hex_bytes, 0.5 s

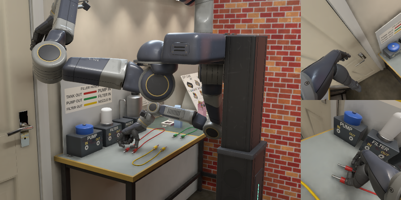R -107 525 1539, -10 94 -33, -95 0 31, 14, tips 17 26 106, 18 67 107, 6 43 73, -10 40 65, -21 39 58. L -348 57 1208, 0 100 0, 84 0 -55, 96, tips 15 12 123, 21 -106 124, 4 -106 125, -13 -107 122, -28 -104 102. Base. Camera 534, 0 18 98, 100 -1 0

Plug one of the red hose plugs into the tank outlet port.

7D8870883800800800E4B80A82A7F67FC7F37FC8007F58078018007FF7FD8007FC7FF8047FF800800800000800800800800800800800800800800800800800800800800800800
